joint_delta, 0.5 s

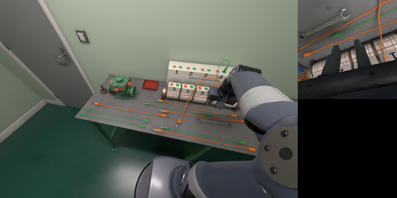R joints 16 4 98 2 64 -8, 418 -96 1033, 24 -4 -97, 15 99 0, 28. Torso joints 429. Base. Head 12 48. Camera 17 170 1453, 65 14 -74, 21 -98 0

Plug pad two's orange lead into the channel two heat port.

R425589435486691631500 B500500500
